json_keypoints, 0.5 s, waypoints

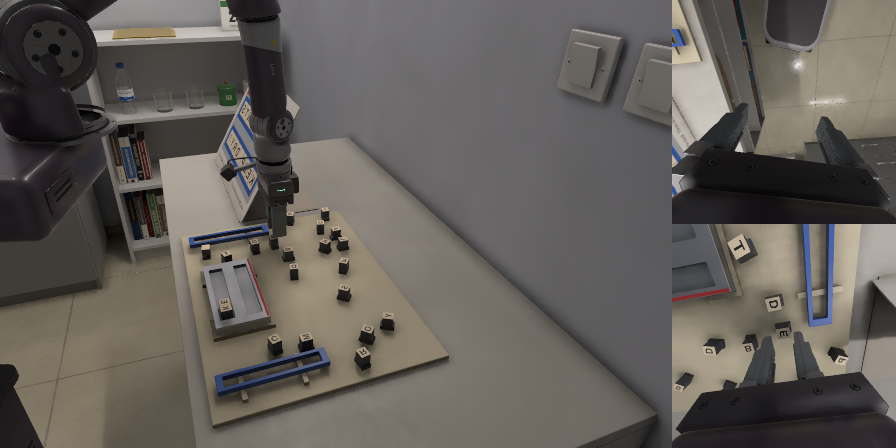R 279 -452 878, -1 1 -100, 95 30 0, 28. L 351 -16 1031, 0 0 -100, 0 100 0, 94. Base. Camera -559 -495 1381, 86 -8 -51, -9 -100 2
{"right": {"points": [279.6, -452.4, 998.0, 256.0, -458.8, 878.1, 301.9, -444.5, 877.9]}, "left": {"points": [350.8, -16.6, 1151.1, 350.5, 40.6, 1031.2, 350.5, -73.4, 1031.0]}, "base": [0.0, 0.0, 0.000]}

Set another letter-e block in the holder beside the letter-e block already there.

{"right": {"points": [279.9, -451.0, 977.7, 256.3, -457.5, 857.8, 302.3, -443.1, 857.6]}, "left": {"points": [350.8, -16.5, 1151.0, 350.6, 40.7, 1031.1, 350.6, -73.3, 1030.9]}}
